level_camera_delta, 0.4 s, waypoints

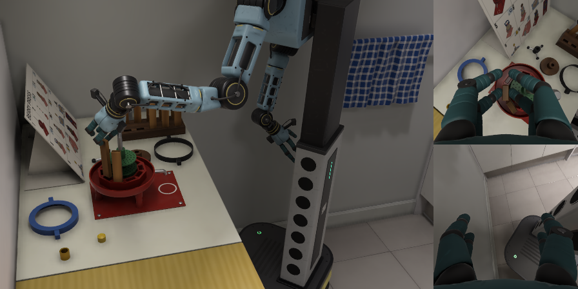R 358 1157 1884, 68 72 16, 10 13 -99, 112, tips 19 -66 131, 19 66 131, -19 66 131, -19 -66 131. L -312 790 1325, -44 82 37, 61 -3 79, 8, tips 19 12 131, 19 -13 131, -19 -12 130, -19 11 130. Base. Camera 1857, 2 52 85, 100 -3 0

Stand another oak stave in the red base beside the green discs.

R500500500500500500500r500500500 L498527501500500500501t500500499i500500500m500514494r500486494 B500500500
